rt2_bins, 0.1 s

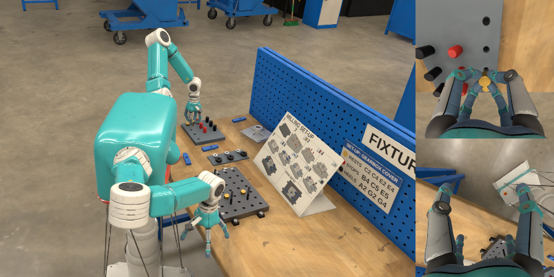R 289 -357 166, -1 0 -100, -17 98 0, 126, tips 0 -73 123, 72 0 123, 0 72 123, -72 0 123. L 171 549 78, 0 0 -100, -30 -95 0, 17, tips 0 15 123, 16 0 121, 0 -15 123, -15 0 121. Base. Camera 287 -1224 1079, -1 85 -53, 100 5 6

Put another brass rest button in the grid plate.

0 128 128 128 128 128 128 0 128 128 128 128 128 128 128 128 128 128 128 128 142 114 137 128 128 128 251 128 128 128 128 128 128 128 128 128 128 128 128 128 128 128
